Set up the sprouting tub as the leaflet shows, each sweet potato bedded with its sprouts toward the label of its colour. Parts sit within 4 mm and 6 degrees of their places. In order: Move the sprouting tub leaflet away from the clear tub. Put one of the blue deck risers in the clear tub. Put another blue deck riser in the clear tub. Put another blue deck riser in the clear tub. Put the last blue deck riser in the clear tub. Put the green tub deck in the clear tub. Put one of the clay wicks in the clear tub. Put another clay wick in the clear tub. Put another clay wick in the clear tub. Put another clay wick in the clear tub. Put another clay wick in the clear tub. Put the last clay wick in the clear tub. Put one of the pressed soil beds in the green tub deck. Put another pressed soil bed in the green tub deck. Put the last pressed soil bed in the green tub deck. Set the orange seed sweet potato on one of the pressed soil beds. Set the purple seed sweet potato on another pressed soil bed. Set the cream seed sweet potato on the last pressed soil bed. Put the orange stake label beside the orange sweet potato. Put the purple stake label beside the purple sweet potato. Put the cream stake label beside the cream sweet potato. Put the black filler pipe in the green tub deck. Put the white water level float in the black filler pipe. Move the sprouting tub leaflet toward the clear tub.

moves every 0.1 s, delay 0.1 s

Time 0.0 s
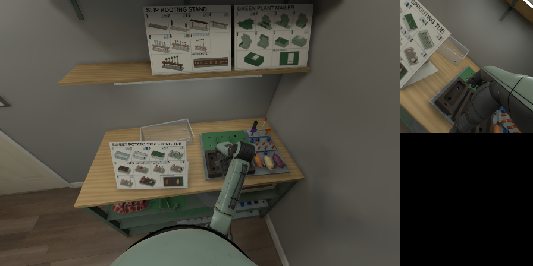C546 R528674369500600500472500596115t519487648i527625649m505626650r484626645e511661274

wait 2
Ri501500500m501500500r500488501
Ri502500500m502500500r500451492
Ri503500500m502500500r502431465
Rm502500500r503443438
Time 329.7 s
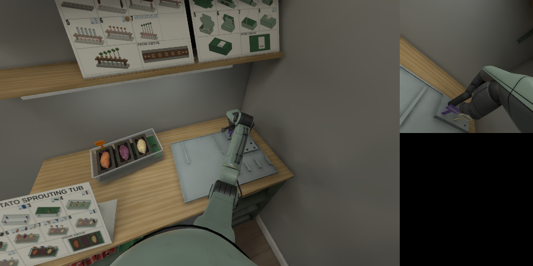C546 R550664429516595528482475595003t519540648i521572650m508552590r487548580e521640307

R499509500
R499505499
hold
R500500500
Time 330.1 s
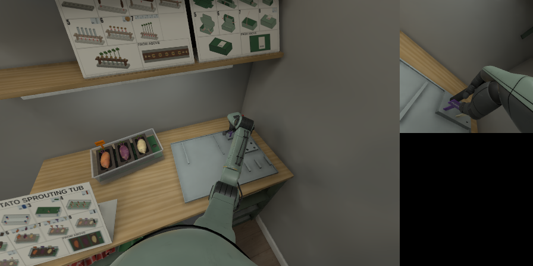C546 R551669429517594529482474595003t519540648i521572650m508552590r487548580e522641306

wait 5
R500500500
hold
hold
R500506499
R500513499501499501500
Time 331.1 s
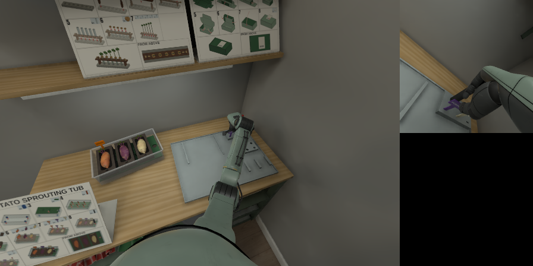C546 R551669429517594529482474595003t519540648i521572650m508552590r487548580e522641306

R500514499
R500510500
R499506500
hold
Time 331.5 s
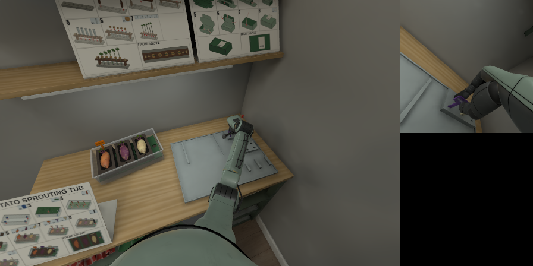C546 R551674429516594530482473595003t519540648i521572650m508552590r487548580e521642305

hold
Rt500501500i500498500
Rt500504500i500495500
Ri500495500
Rt501504500i501494500
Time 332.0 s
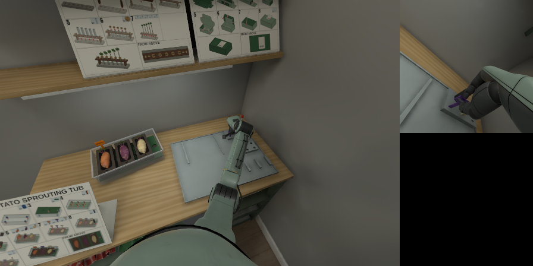C546 R551675429516594530482473595001t519541648i521570650m508552590r487548580e521642305

Rt500504500i501494500
Rt500504500i501495500
R500498499t500504500i500498499
R501489498t501502499i501495498m500500499
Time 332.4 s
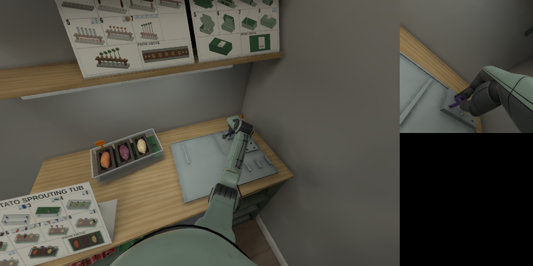C546 R551675429516594530482473595000t519546649i522565651m508552590r487548580e521642305

R500478496t501506497i501492497m500500497r500500497
R491469491t501510496i502489496m500500496r500500496
R479468485t501510498i501494498m500500496
R466475480499499500500t501512497i501494498m500500496r500500497
